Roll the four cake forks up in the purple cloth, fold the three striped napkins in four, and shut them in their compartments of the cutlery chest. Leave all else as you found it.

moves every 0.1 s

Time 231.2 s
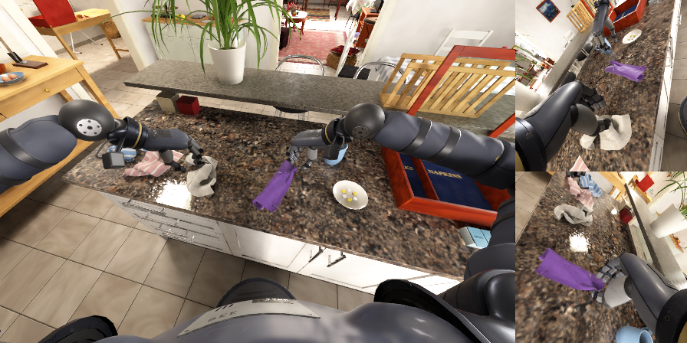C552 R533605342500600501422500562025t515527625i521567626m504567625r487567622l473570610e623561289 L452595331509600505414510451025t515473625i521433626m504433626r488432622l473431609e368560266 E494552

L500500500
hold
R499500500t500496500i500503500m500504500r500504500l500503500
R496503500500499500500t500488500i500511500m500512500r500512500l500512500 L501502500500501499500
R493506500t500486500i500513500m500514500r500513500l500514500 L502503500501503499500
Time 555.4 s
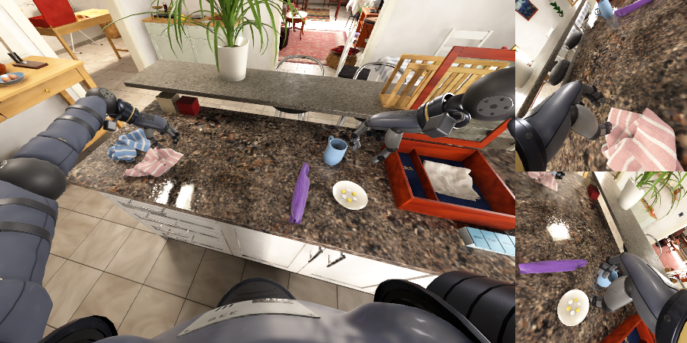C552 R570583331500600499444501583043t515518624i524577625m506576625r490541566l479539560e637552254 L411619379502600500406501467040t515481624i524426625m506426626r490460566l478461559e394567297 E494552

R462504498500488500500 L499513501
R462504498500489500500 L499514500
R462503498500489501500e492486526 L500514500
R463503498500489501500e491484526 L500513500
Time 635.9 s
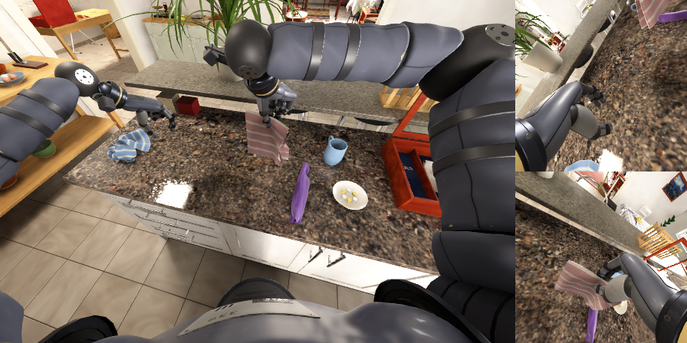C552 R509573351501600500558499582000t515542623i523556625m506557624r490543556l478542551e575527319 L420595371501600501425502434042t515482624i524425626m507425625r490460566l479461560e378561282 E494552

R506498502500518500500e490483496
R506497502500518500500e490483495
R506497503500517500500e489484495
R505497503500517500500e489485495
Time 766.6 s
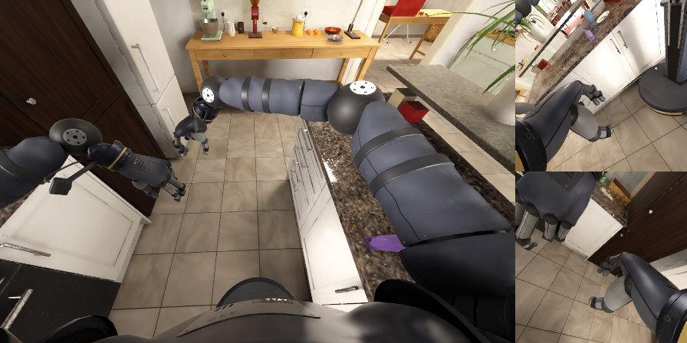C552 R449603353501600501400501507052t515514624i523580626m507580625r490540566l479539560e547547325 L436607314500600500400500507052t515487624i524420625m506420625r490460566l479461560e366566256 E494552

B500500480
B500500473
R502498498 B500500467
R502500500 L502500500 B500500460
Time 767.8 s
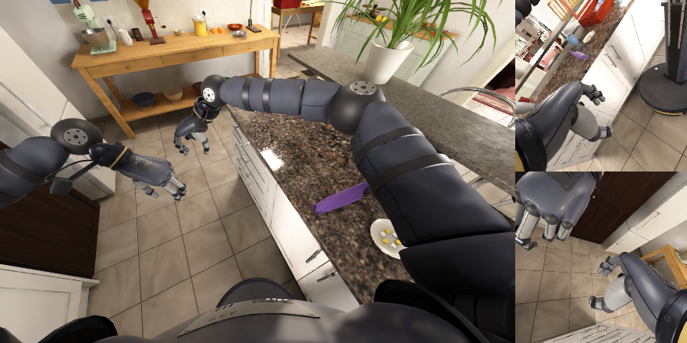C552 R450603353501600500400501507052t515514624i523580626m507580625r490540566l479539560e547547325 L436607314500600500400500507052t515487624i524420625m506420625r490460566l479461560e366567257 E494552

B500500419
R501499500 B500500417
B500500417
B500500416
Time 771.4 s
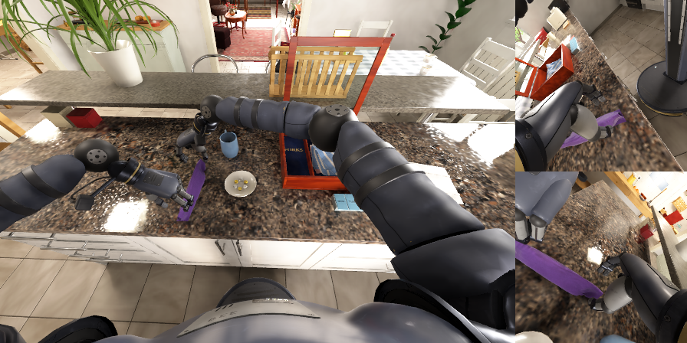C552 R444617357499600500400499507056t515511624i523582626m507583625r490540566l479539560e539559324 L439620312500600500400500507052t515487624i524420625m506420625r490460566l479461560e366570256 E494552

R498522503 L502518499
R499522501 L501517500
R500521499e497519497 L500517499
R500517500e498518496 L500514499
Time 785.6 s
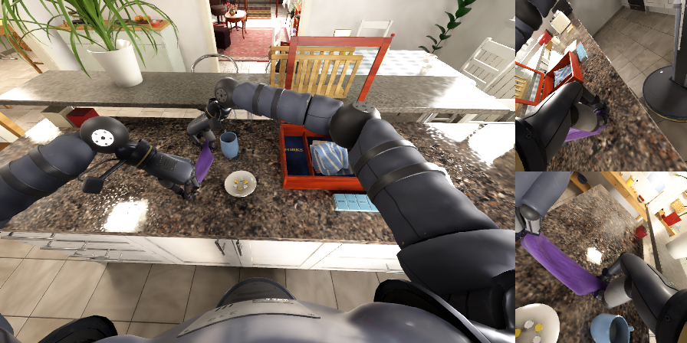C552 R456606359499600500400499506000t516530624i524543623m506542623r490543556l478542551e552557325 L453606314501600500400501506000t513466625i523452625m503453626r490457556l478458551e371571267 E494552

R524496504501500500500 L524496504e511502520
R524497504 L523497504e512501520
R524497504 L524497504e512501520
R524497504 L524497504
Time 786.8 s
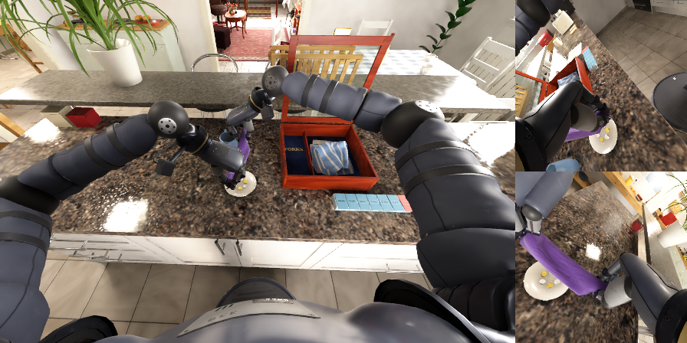C552 R487601365499600503400499505000t516530624i524543623m506542623r490543556l478542551e578555322 L484601320500600500400500506000t513466625i523452625m503453626r490457556l478458551e391573293 E494552

R523499508501500500500 L522499508
R522500510 L522499510
R521500511501499500500 L522500511
R521500512e507498498 L521500512
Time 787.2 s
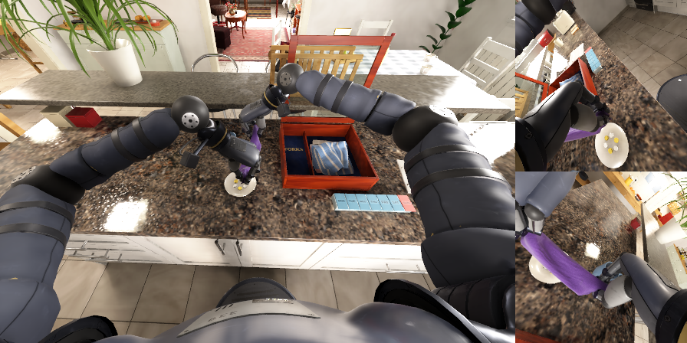C552 R497601369499600505400499505000t516530624i524543623m506542623r490543556l478542551e584557320 L494601324500600500400500506000t513466625i523452625m503453626r490457556l478458551e399574299 E494552

R521501513501500499500 L521500512500499500500
R521501513 L520501512
R521501512501500500500 L520501512
R520500513 L521500513
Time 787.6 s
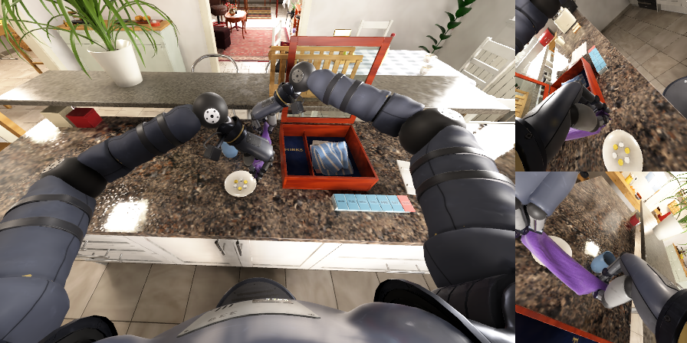C552 R506602375500600506400499505000t516530624i524543623m506542623r490543556l478542551e587557319 L503602330500600499400500505000t513466625i523452625m503453626r490457556l478458551e408574304 E494552

R520501513501499500500 L521501513
R521501513 L520501512501499500500
R521501512501500499500 L520500512e518495508
R520500512502500499500 L521500512
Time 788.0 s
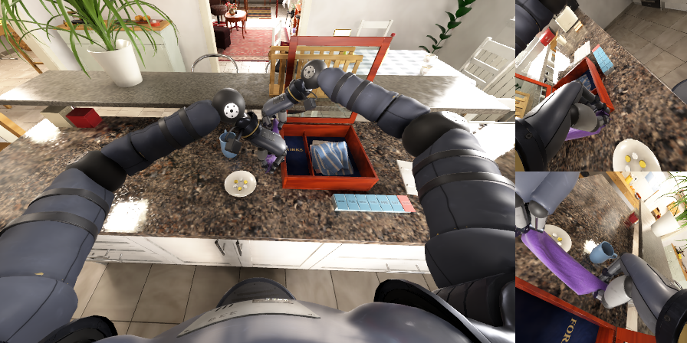C552 R515603381500600507400500504000t516530624i524543623m506542623r490543556l478542551e589558318 L512603335500600500400500504000t513466625i523452625m503453626r490457556l478458551e418573308 E494552

R520500512 L521501512
R520501513501500500500 L521501512
R520501513501500500500 L520500513
R520501513501500500500e501499499 L520500513
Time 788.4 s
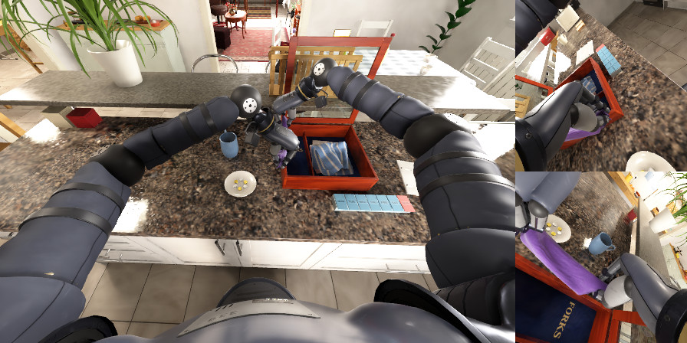C552 R524603386500600509400500504000t516530624i524543623m506542623r490543556l478542551e590559318 L521603341500600500400500504000t513466625i523452625m503453626r490457556l478458551e428572311 E494552

R520501512502500500500e501496501 L520501512
R520502512 L521502511
R521504512501499500500 L520504511
R519508510501499500500 L519508511500499500500
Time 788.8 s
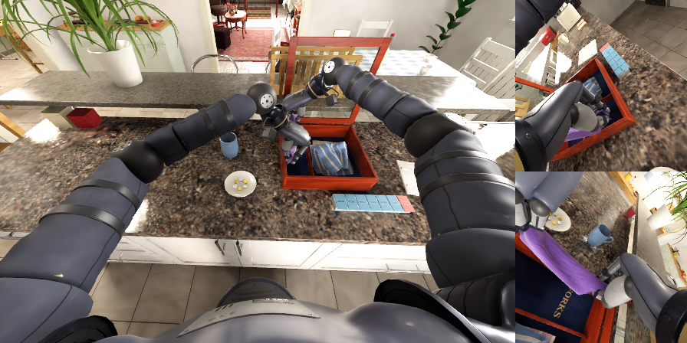C552 R533605392500599511400499503000t516530624i524543623m506542623r490543556l478542551e590559318 L530604346500600500400500504000t513466625i523452625m503453626r490457556l478458551e438571313 E494552

R517511510 L518512510
R516515508501500499500 L516515507e516497501
R513517505 L513517505e511495501
R510515503 L509514504e508497500
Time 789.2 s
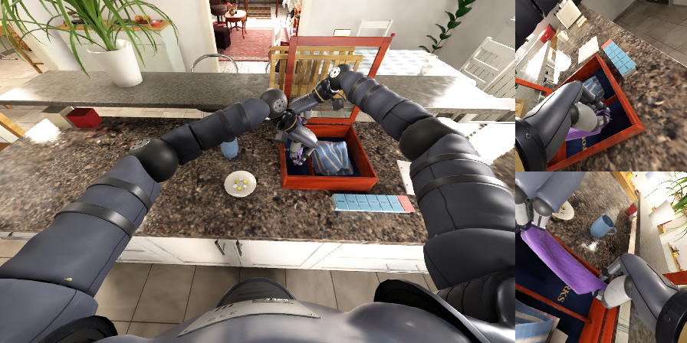C552 R540611395500599512400500503000t516530624i524543623m506542623r490543556l478542551e589562318 L537611350500600500400500503000t513466625i523452625m503453626r490457556l478458551e446570313 E494552

R506510503501500500500 L507510502e506500499
R503505501 L503505501e503499500
Le499499500
L500499500
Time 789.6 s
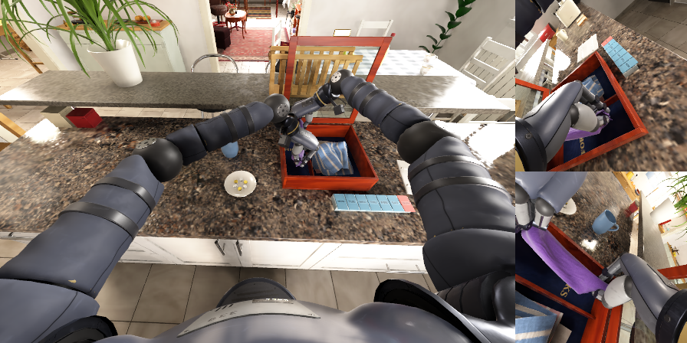C552 R542614396500599513400500503000t516530624i524543623m506542623r490543556l478542551e589563318 L539614350500600500400500503000t513466625i523452625m503453626r490457556l478458551e448570313 E494552

R499499500
hold
R500500500
hold
hold
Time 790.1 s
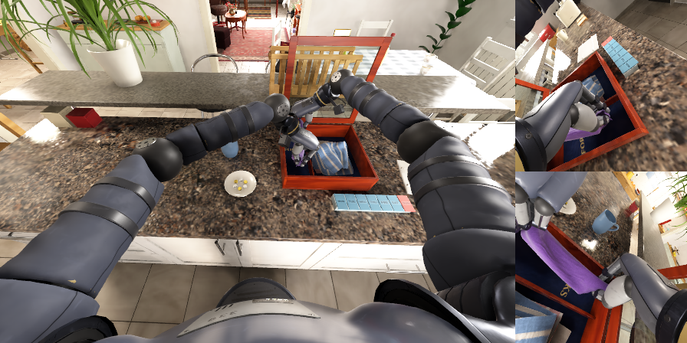C552 R542614396500599513400500503000t516530624i524543623m506542623r490543556l478542551e588563318 L539614350500600500400500503000t513466625i523452625m503453626r490457556l478458551e448570313 E494552

hold
R500502499 L500502499
R500504499 L500504499e498497500
R500505500 L500505499e498497500
R500505500 L500505500501499500500e498499500
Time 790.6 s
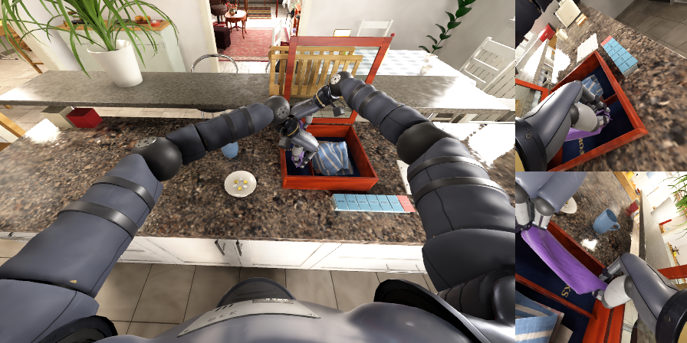C552 R542616396500599513400500503000t516530624i524543623m506542623r490543556l478542551e588564318 L539615350500600500400500503000t513466625i523452625m503453626r490457556l478458551e448569313 E494552

R500505499 L501506499e499500500
R500505499 L501505499e499498500
R500505500 L500504499
R500505500 L500505499
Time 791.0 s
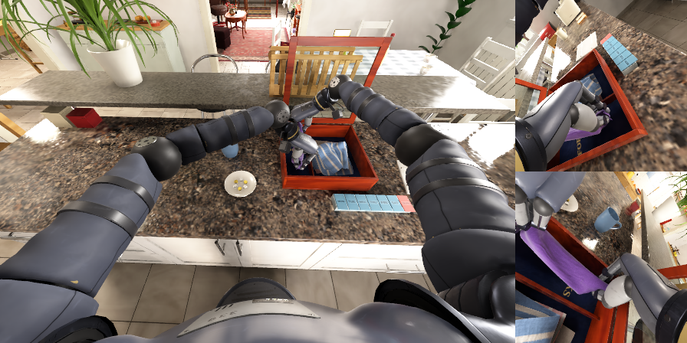C552 R542618396500599513400500503000t516530624i524543623m506542623r490543556l478542551e588565318 L540618350500600501400500502000t513466625i523452625m503453626r490457556l478458551e447569313 E494552

R500505499 L500505499
R500505499 L501505499500500499500
R500505499 L501505499
R500505500 L500505500
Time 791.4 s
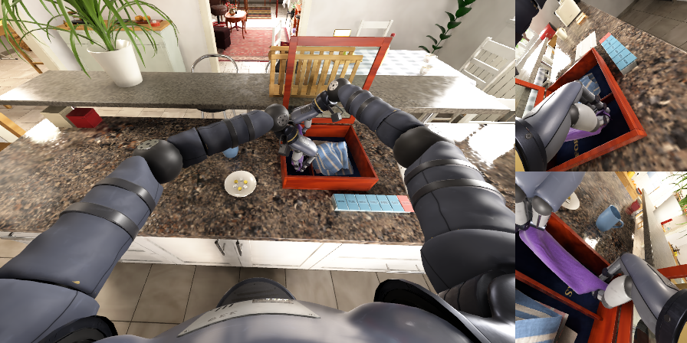C552 R542620396500599513400500503000t516530624i524543623m506542623r490543556l478542551e588566317 L540620350501600500400501503000t513466625i523452625m503453626r490457556l478458551e447571313 E494552

R500505500 L500505500
R500505499 L501505499
R500505499 L501505499
R501505499 L501505499
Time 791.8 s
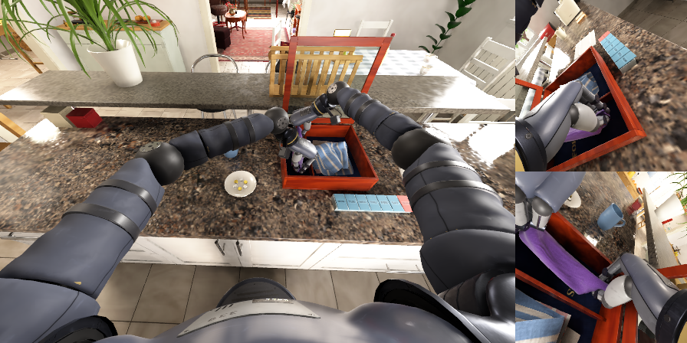C552 R542623396500599513400500503000t516530624i524543623m506542623r490543556l478542551e588568317 L540623350501600500400501502000t513466625i523452625m503453626r490457556l478458551e448572313 E494552

R501505500 L501505499
R501505500 L501505499
R500505500 L501505500
R501505500 L501505500
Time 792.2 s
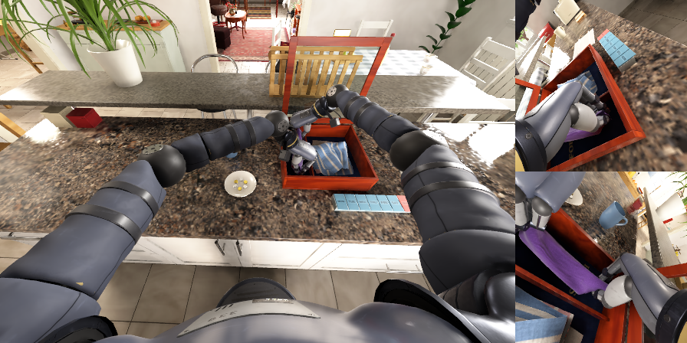C552 R542625396500599513400500503000t516530624i524543623m506542623r490543556l478542551e587569317 L541625350501600500400501502000t513466625i523452625m503453626r490457556l478458551e449574312 E494552

R501505499 L501505499
R501505499 L501505499
R501505500 L501505499
R501505500 L501505500
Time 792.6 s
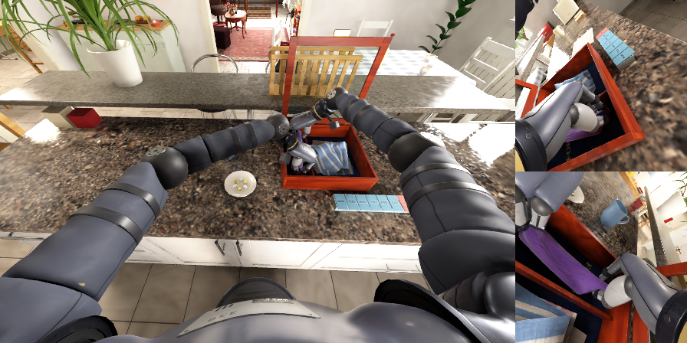C552 R543628396500599513400500503000t516530624i524543623m506542623r490543556l478542551e587570317 L541628350501600500400501503000t513466625i523452625m503453626r490457556l478458551e449575312 E494552

R501505499 L501505500
R501505499 L501505500
R501505500 L501504499
R501503500 L501503499
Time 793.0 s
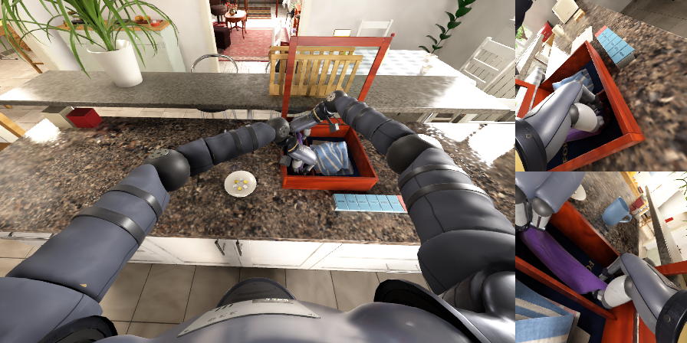C552 R543630395500599513400500503000t516530624i524543623m506542623r490543556l478542551e587571317 L542630350501600500400501502000t513466625i523452625m503453626r490457556l478458551e450576311 E494552

hold
L500500500
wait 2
Rt501514496i498498499m499499499r500500501 Lt504479493i498508497m502507495r500500501l500500501
Rt500506498i500508501m500510501r500499502l501498502 Lt502492497i501494501m503497498r500502504l501502504
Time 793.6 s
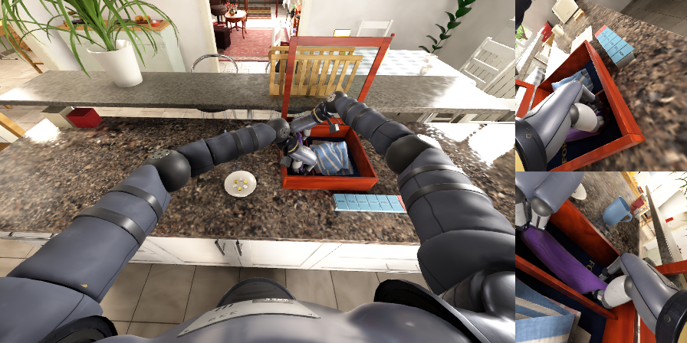C552 R544631395500599513400500503000t516530624i524544623m506543623r490543556l478542551e587571317 L542631350501600500400501502000t513466625i524452625m503452626r490457556l478458551e451576311 E494552

Rt499497500i501521502m501520501r500498505l500499505 Lt502506499i501484501m503482500r500503508l501502506
Rt499493501i501521502m500523502r500498508l501498507 Lt501510499i500484500m501480500r500502505l501502507
Rt499490502i500519501m500519502r500498507 Lt501514500i500481498m501481500
Rt500495501m499510501l500499504 Lt500508500i499489499m500489500r500500502l500501503
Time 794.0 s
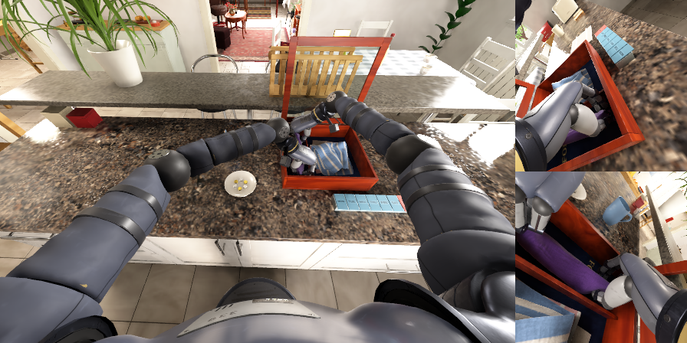C552 R544630396500599513400500503024t515526624i524565626m506566625r490541564l479540558e587571317 L542630350501600501400501502022t515473624i524436625m506438624r490459562l479461558e451576311 E494552

Rr500500502 Lt500503500i499495500m500490501
Ri500501500 Lm500491501r500500502
R502501500r500500501 L504500499t500499500i500501500m500490502r500500502
Lm500489502r500500502
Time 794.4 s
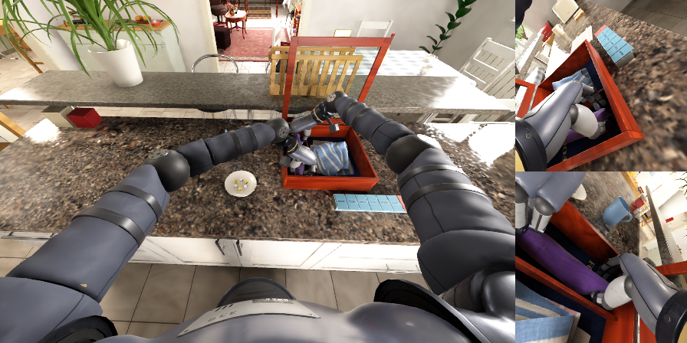C552 R544631396500599513400500503030t515524624i524570626m506570625r490540566l478539559e587571317 L542630350501600501400501502029t515476624i523431625m506435624r490460565l478461560e451576311 E494552

Lm500489502
Lm500489502
hold
Lm500492502
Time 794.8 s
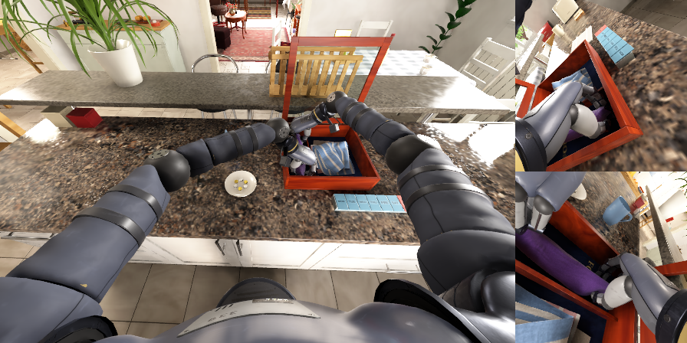C552 R544631396500599513400500503030t515524624i524569626m506570625r490540566l478539560e587572317 L542630350501600501400501502030t515476624i524431625m506429625r490460566l478461560e451576311 E494552

R500500500 L502500500
hold
Lm501496501
Lm501498501
